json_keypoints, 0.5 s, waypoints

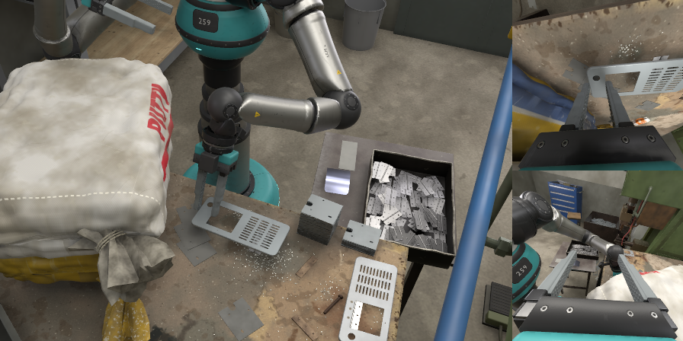R 279 1 369, -11 94 -31, 99 14 7, 80. L 436 164 46, 40 -4 -92, 6 100 -2, 31. Camera 1037 506 859, -65 -25 -71, -38 93 2
{"right": {"points": [292.5, -111.9, 406.9, 230.0, -5.6, 365.9, 328.8, 8.2, 372.9]}, "left": {"points": [388.3, 168.7, 156.4, 437.3, 189.5, 45.9, 434.4, 139.0, 46.7]}}

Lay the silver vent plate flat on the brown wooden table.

{"right": {"points": [292.5, -112.0, 406.9, 229.9, -5.6, 366.0, 328.7, 8.2, 373.0]}, "left": {"points": [466.6, 210.8, 137.7, 516.2, 214.6, 28.1, 514.0, 194.7, 28.2]}}
